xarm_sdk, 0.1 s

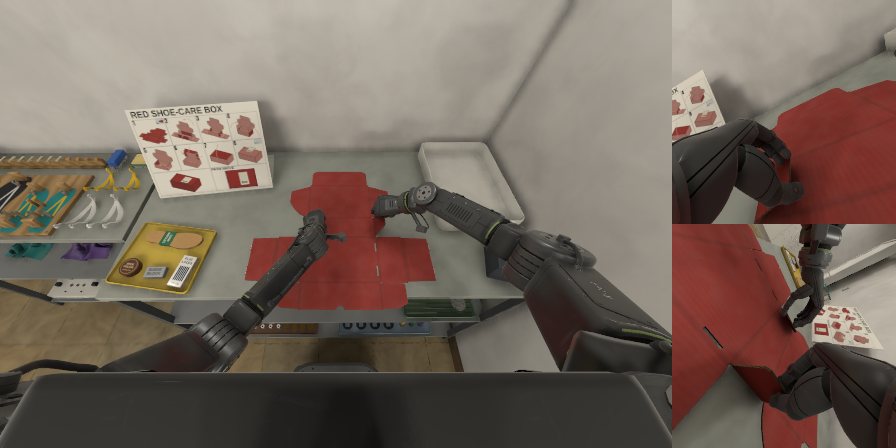R 598 -146 56, 37 4 -93, 5 100 6, 0, tips 14 31 104, 19 42 105, 5 42 105, -10 38 102, -23 40 92. L 573 40 42, 32 -19 -93, -93 -23 -28, 30, tips 12 -17 105, 17 -60 105, 3 -61 106, -10 -61 102, -23 -63 92. Base. Head 0 56. Camera 124 -1 712, 56 0 -83, 0 -100 0
right.set_servo_cartesian([598.3, -146.3, 55.8, 176.3, 21.7, 175.9])
right.set_gripper_position(0)
right.move_thumb(13.6, 30.9, 104.3)
right.move_index(18.8, 41.6, 105.3)
right.move_middle(5.3, 41.5, 104.9)
right.move_ring(-10.3, 38.2, 102.1)
right.move_little(-23.2, 40.2, 92.1)
left.set_servo_cartesian([573.1, 39.8, 41.5, -163.3, -14.4, -80.3])
left.set_gripper_position(319)
left.move_thumb(12.5, -17.5, 104.6)
left.move_index(17.4, -60.1, 105.3)
left.move_middle(3.5, -60.5, 105.7)
left.move_ring(-10.4, -60.9, 102.4)
left.move_little(-23.0, -62.9, 91.5)
base.move(0.0, 0.0, 0.0)
head.move(0.0, 56.0)

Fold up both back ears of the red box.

right.set_servo_cartesian([598.4, -146.3, 54.7, 176.4, 21.7, 175.9])
right.move_thumb(12.8, 54.5, 94.2)
right.move_index(16.1, 29.0, 99.5)
right.move_middle(4.4, 34.5, 101.1)
right.move_ring(-10.0, 35.3, 101.1)
right.move_little(-23.1, 40.2, 92.1)
left.set_servo_cartesian([572.9, 39.1, 42.8, -163.4, -14.3, -80.3])
left.set_gripper_position(318)
left.move_thumb(12.3, -17.7, 104.5)
left.move_index(17.4, -59.9, 105.3)
left.move_middle(3.5, -60.4, 105.7)
left.move_ring(-10.4, -60.8, 102.4)
left.move_little(-22.9, -63.0, 91.5)
head.move(0.1, 55.9)
